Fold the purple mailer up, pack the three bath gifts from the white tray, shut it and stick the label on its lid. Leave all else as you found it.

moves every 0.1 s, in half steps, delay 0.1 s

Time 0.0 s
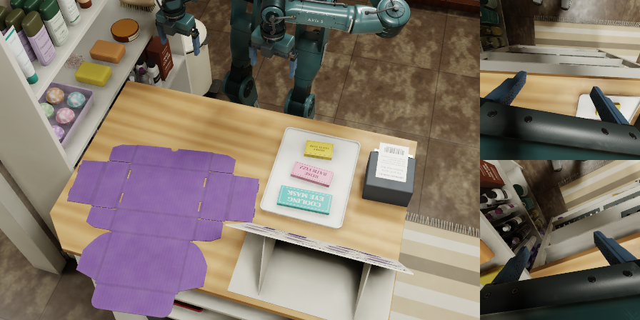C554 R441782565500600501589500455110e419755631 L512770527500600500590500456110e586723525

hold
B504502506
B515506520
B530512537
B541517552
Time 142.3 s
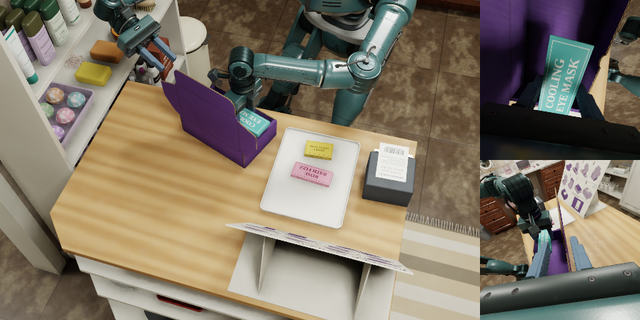C554 R445737499572543445439499421034e444732591 L488782492501600500561500579057e560736493

hold
hold
hold
L495532503
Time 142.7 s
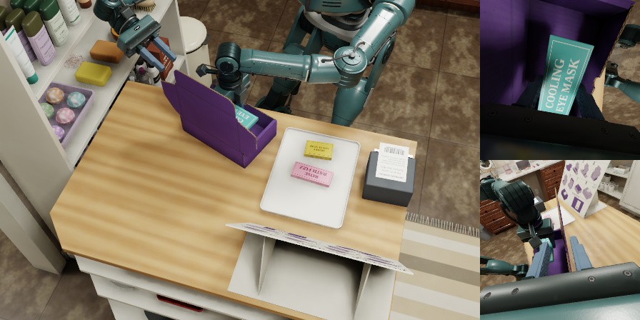C554 R445736499572543445439499421034e444732591 L484782495500600500561500579057e558736494

L490562508
L490572508
L493564504
L497554502
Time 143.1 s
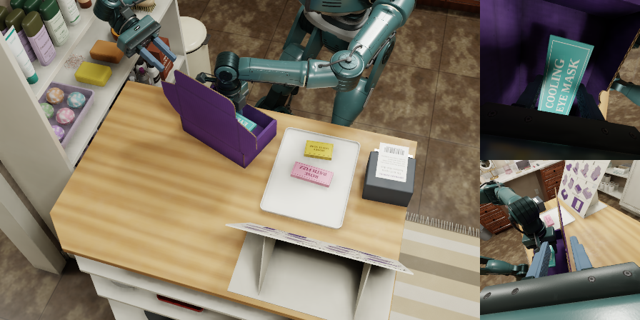C554 R445737499572543445439499421034e444732591 L482794496500600500561500579057e556743496

L499540503501500502510
L501522502
L500508500500500500513
hold
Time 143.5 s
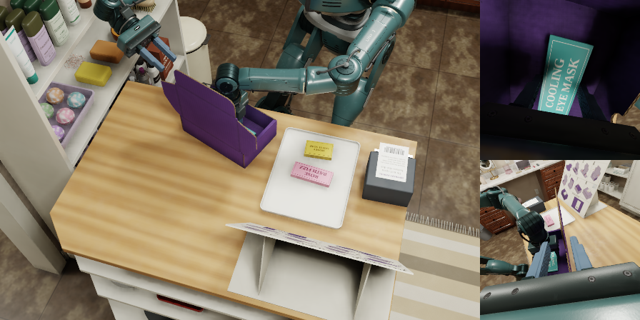C554 R445736499572543445439499421034e444732591 L482801496500600500561500579069e557745496

L500494500
L505458502
L512418500500500500504
L515398498
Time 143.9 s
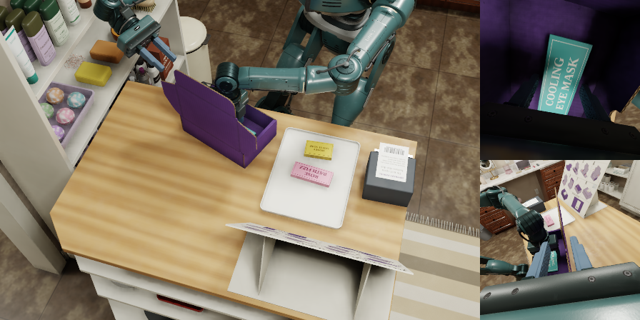C554 R445737499572542445439499421034e444732591 L482795497500600500561500579073e558741495

L520404496500498500497
L545438473500494500500
L571478447500492500497
R502500499 L585498435502490499500
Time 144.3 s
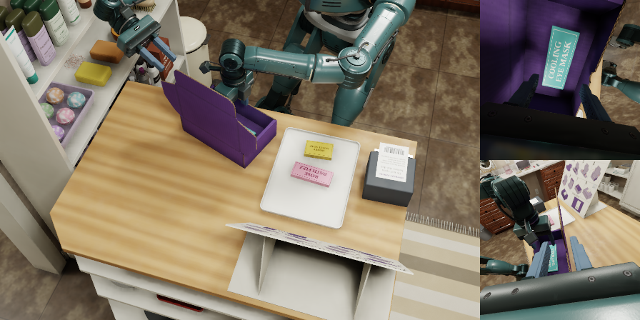C554 R445736500572542445439499421034e444732591 L490779493500600499559501581068e566735489

L587500434502488499500
L587498434500488500500
L587500434500488500496
L583502436502488499500
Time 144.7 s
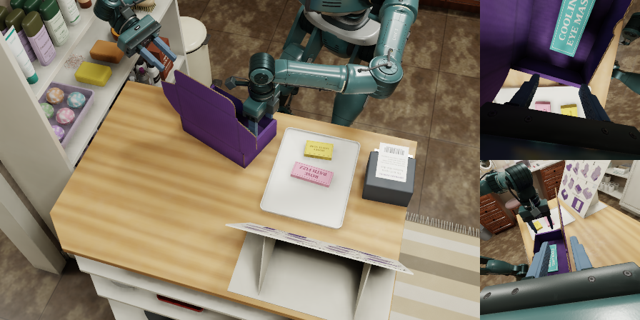C554 R445736500572542445439499421034e444732591 L509779478499600500552501586065e585736483

L582506438501486497500
L581512439499484498500
L579518440500484500500
L576520439500484500500
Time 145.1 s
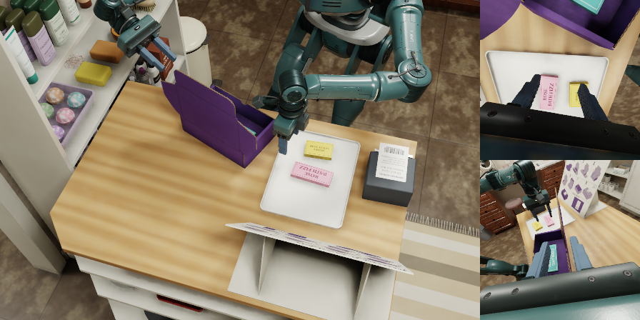C554 R445736500572542445439499421034e444732591 L526780465500600500542500591064e600737482

L572520444500484500500
L543512467500490500500
L516504487
hold
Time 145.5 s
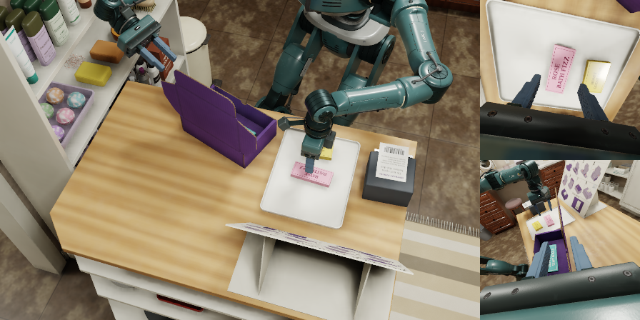C554 R445736499572543445439499421034e444732591 L538784455499600500534500594064e608738482

hold
hold
hold
L498530501
L498558501
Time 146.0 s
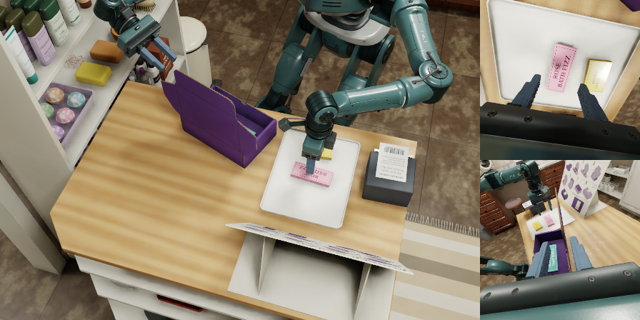C554 R445736500572542445439499421034e444732591 L538784455500600500534500594064e608739482

L501564502500502500500
L501556502
L500548500
L498540501
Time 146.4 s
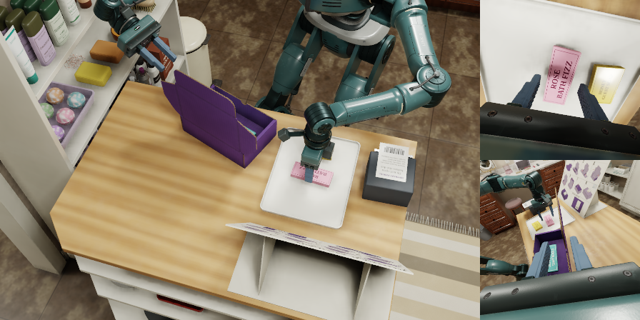C554 R445736500572542445439499421034e444732591 L538797456500600500535500594064e608744483

L498522501
L500508500
hold
L500502500500500500492
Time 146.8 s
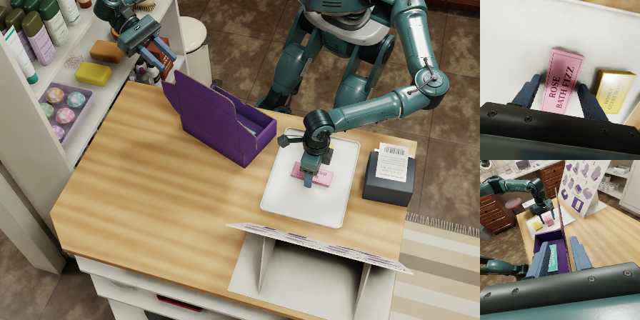C554 R445736500572542445439499421034e444732591 L538801456500600500535500594064e608745483

hold
hold
L499502498500500500492
hold
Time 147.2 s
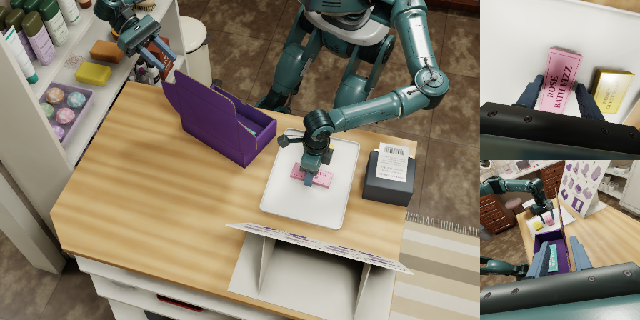C554 R445736500572542445439499421034e444732591 L538801456500600500535500594049e608745483

hold
L500502500498500501492
hold
L502502499500500500500
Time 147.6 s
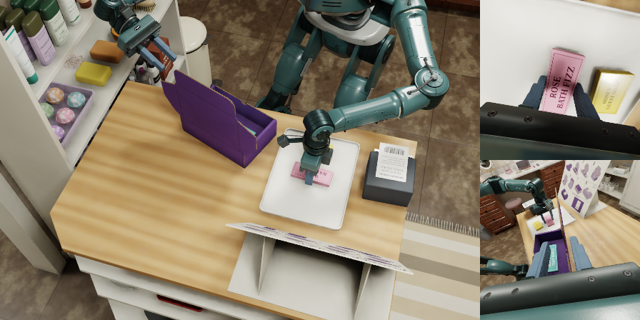C554 R445736500572542445439499421034e444732591 L538801456500600500535500594046e608745483

hold
L500496500500500500492
L500466500
L497434502
L485422510500504500500
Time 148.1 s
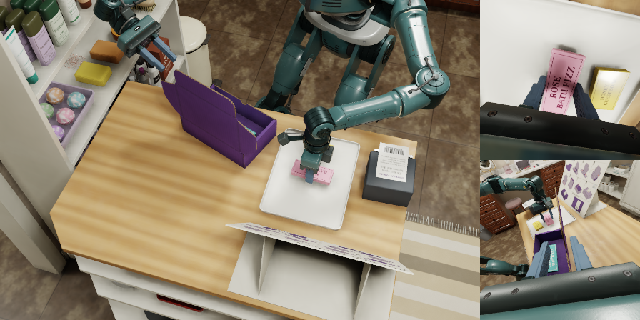C554 R445737499572542445439499421034e444732591 L538794456500600500534500594045e608742482

L470432524500508500500
L447446541500512500500
L430458555500514500500
L420470562500516500500
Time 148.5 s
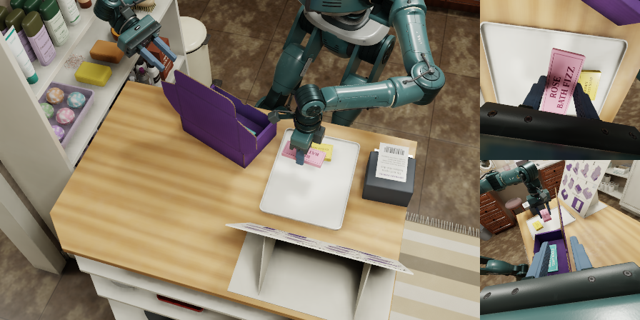C554 R445736499572543445439499421034e444732591 L527782464500600500542500591045e600738482

L420480562500518500500
L419488563500518500500e424488508
L419496561500516500500e424490512
L419502561500516500500
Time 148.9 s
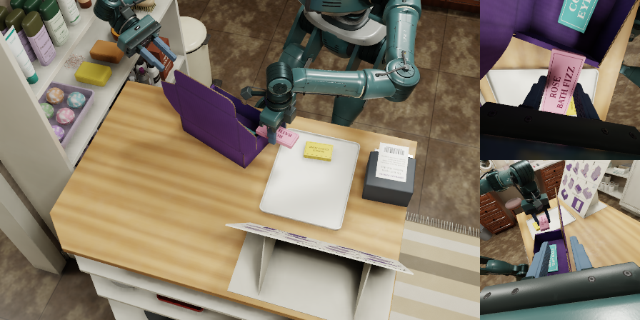C554 R445736499572543445439499421034e444732591 L510779477500600500553500585045e583736483

L421506560500514500500
L422508557500510500500
L423508552501508502500
L425508546
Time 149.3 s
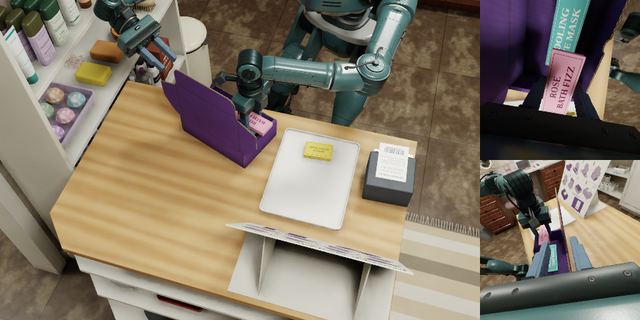C554 R445737499572543445439499421034e444732591 L493781490500600500560499580045e567736489

L433508540
L459504525498500501500
L486500508
hold
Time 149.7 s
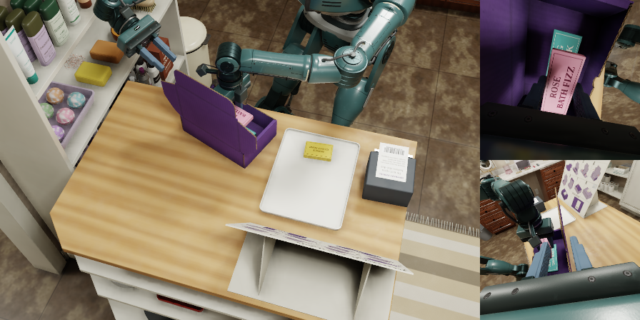C554 R445737500572542445439499421034e444732591 L484782495500600500561500579045e558735494

L500500500
L499504503
L496528505
L491552505
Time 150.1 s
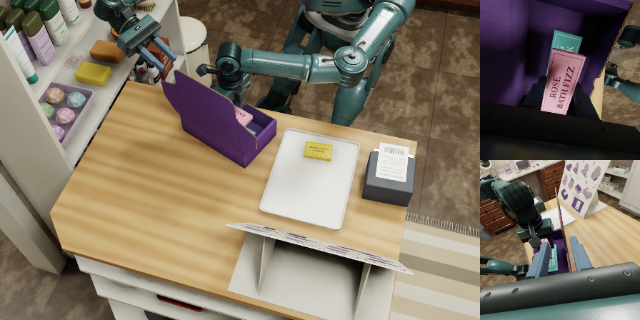C554 R445736500572542445439499421034e444732591 L483784496500600500561500579045e558737494

L490560506
L493554504
L497544504
L498536501500500500510
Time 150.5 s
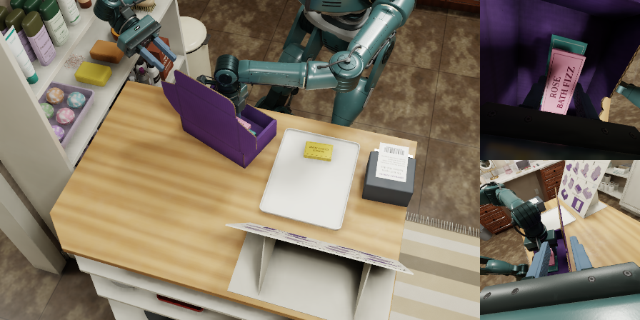C554 R445736499572543445439499421034e444732591 L482796497500600500561500579045e557742496

L500520500
L500508500500500500508
hold
L501496502
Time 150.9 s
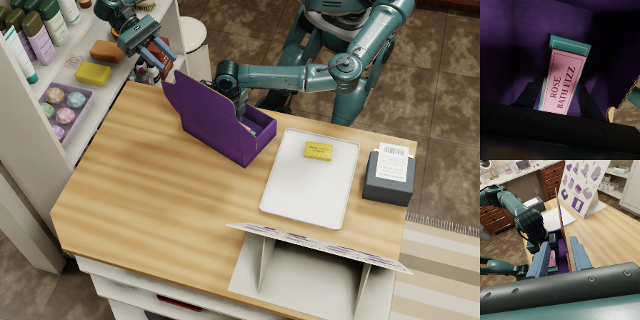C554 R445736500572542445439499421034e444732591 L482798496500600500561500579058e556743496

L505464502
L512428500500500500503
L516412500
L523418496500498500500
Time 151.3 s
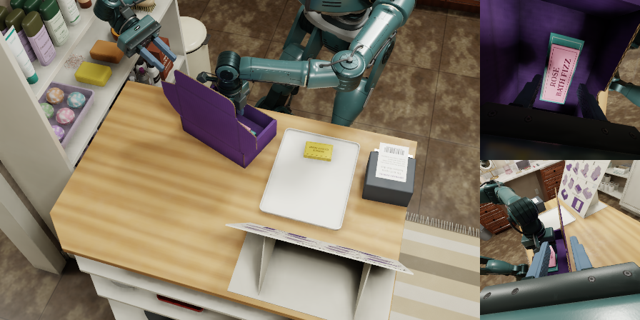C554 R445736500572542445439499421034e444732591 L484786497500600500561500579061e558737494

L555448479500492500500
L592480460500484500504
L613496451502480499500
L613498453502480499500
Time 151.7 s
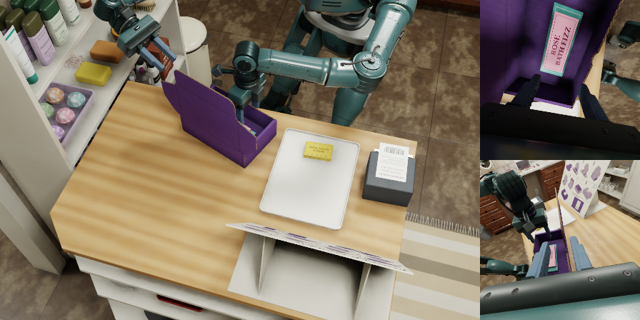C554 R445736499572542445439499421034e444732591 L501779490499600500553501585065e575735486

L613500456502480499500
L613504456502478499503
L613512460501474497500
L609518469501472497500
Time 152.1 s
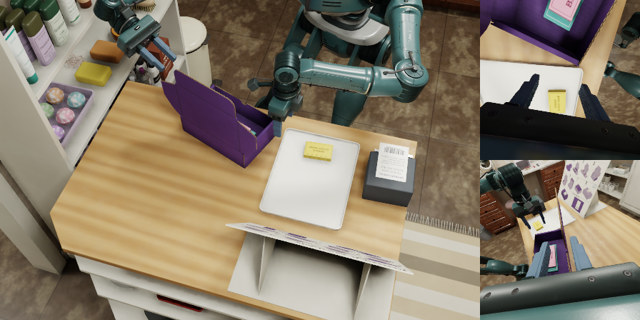C554 R445736499572542445439499421034e444732591 L525780481500600500538500593068e599737482

L606522473500472500500
L601524476500472500500
L563516486502482499500
hold
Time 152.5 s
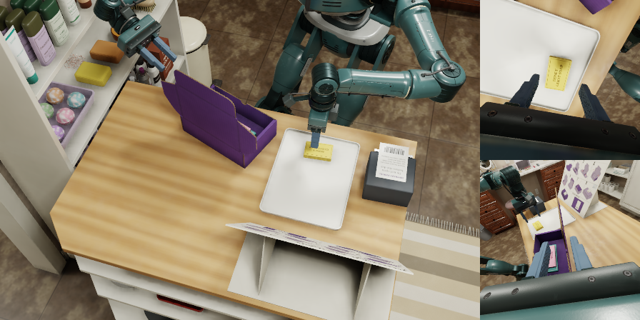C554 R445736499572542445439499421034e444732591 L544784476499600500520500598068e618738484

L500500500
hold
L500504500
L496528497
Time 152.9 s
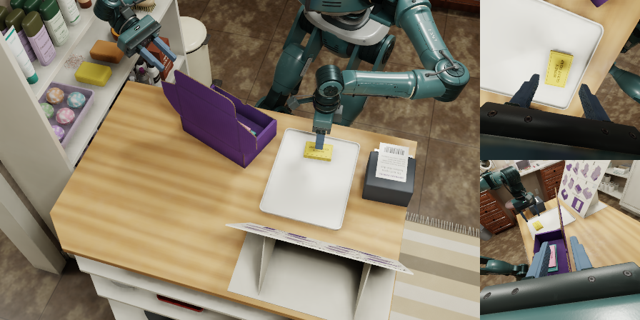C554 R445736499572542445439499421034e444732591 L544784476500600500520500598068e618739484

L495554496
L496562497
L496554497
L499544498
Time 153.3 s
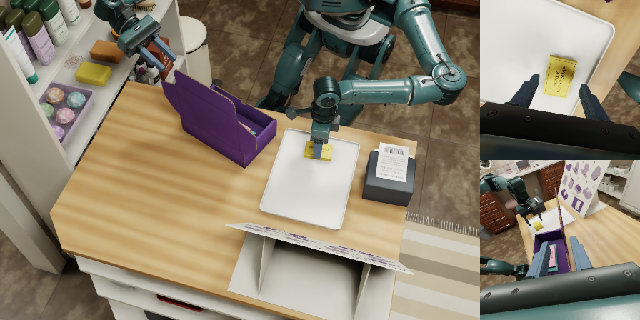C554 R445736499572543445439499421034e444732591 L544796475500600501520499598068e618743484

L500538500498500501492
L500522500
L500508500500500500500
L500500500500500500493
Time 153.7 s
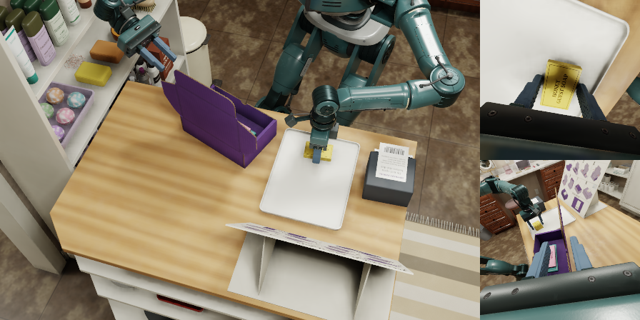C554 R445736499572542445439499421034e444732591 L544801475500600500520500598060e618745484

hold
hold
L499498498500500500492
hold
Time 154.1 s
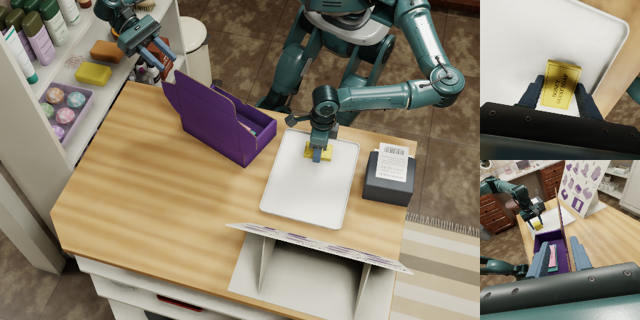C554 R445736499572542445439499421034e444732591 L544801475500600500520500598050e618745484

L500500500500500500492
hold
L500494500
L498462501
L494428501500502500500
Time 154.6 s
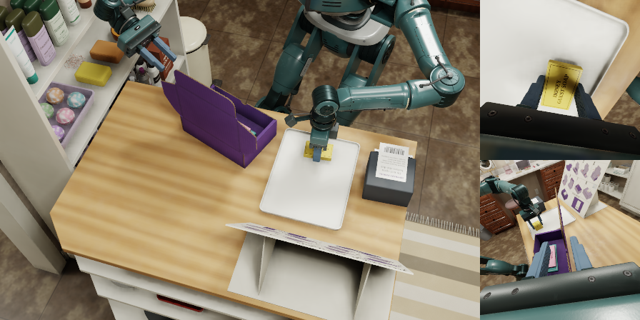C554 R445737499572543445439499421034e444732591 L543798475500600500520500598049e618744484

L476418506500508500500
L452430513500514500500
L424446519499522498500
L402458525500528500500
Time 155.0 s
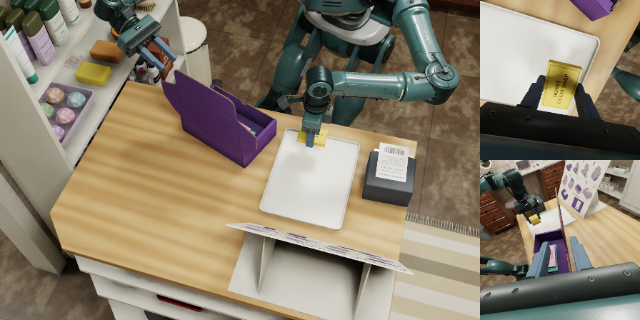C554 R445736499572543445439499421034e444732591 L534783478500600500530500595049e607739482

L392472528500530500500
L392486528500530500500
L393498530498528501500
L394504531498526501500
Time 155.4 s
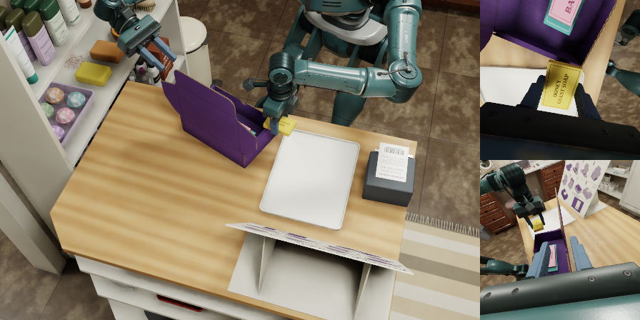C554 R445737499572543445439499421034e444732591 L510779484500600500550500587049e584737483

L399508533498522501500
L406510536501516502500
L412510540501508502500
L424508540498504501500
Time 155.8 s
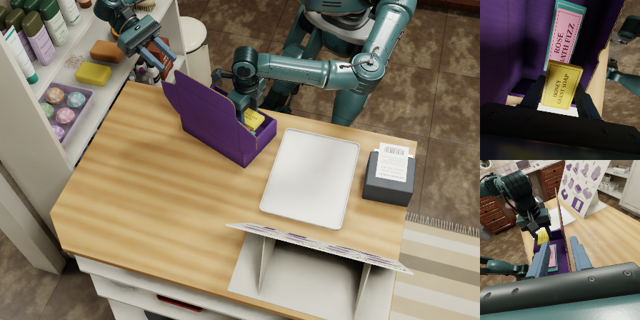C554 R445737499572543445439499421034e444732591 L490781492501600501560499580049e564736491

L453506526
L483502510
hold
hold
